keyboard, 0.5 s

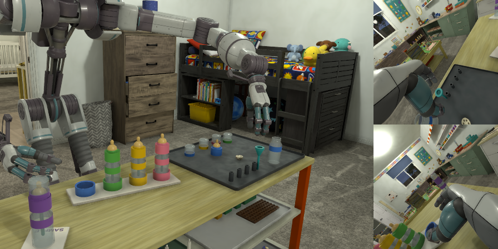R -394 413 943, 96 25 9, 9 1 -100, 72, tips 22 12 153, 29 105 154, 6 104 154. L 274 343 1229, 0 100 1, -20 -1 98, 68, tips 21 -14 153, 30 -102 155, 6 -102 155. Base. Camera 509, 1 27 96, 100 -4 0

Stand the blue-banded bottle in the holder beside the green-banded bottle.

R> x1 L> d74 f14 w34 q18
